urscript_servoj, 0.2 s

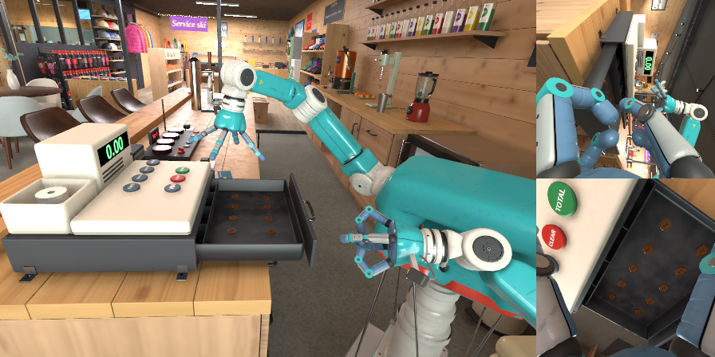R joints -11 136 23 66 -51 95 55, 434 -548 167, 16 -7 -98, -49 86 -14, 126, tips 0 -103 101, 104 0 100, 0 104 100, -104 0 100. L joints 81 24 -47 108 -140 44 84, 478 -149 117, 43 -89 -14, 68 22 70, 5, tips 0 0 123, 19 0 91, 0 -19 91, -19 0 91. Torso joints 273. Camera 914 17 432, -70 -59 -41, -66 75 5
servoj([-0.1983, 2.3796, 0.4016, 1.1605, -0.8918, 1.6550, 0.9630]) # right
rq_move(0) # right
set_thumb([0.000, -0.103, 0.101]) # right
set_index([0.104, 0.000, 0.100]) # right
set_middle([0.000, 0.104, 0.100]) # right
set_ring([-0.104, 0.000, 0.100]) # right
servoj([1.4190, 0.4261, -0.8213, 1.8776, -2.4485, 0.7723, 1.4671]) # left
rq_move(244) # left
set_thumb([0.000, 0.000, 0.123]) # left
set_index([0.019, 0.000, 0.091]) # left
set_middle([0.000, -0.019, 0.091]) # left
set_ring([-0.019, 0.000, 0.091]) # left
set_torso([0.273])

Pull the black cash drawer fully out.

servoj([-0.1561, 2.3915, 0.4028, 1.1587, -0.8882, 1.7016, 0.9779]) # right
set_thumb([0.000, -0.104, 0.099]) # right
set_index([0.106, 0.000, 0.098]) # right
set_middle([0.000, 0.106, 0.099]) # right
set_ring([-0.105, 0.000, 0.099]) # right
servoj([1.3858, 0.5273, -0.7898, 1.9800, -2.3909, 0.7828, 1.4635]) # left
set_thumb([0.000, -0.001, 0.123]) # left
set_torso([0.274])
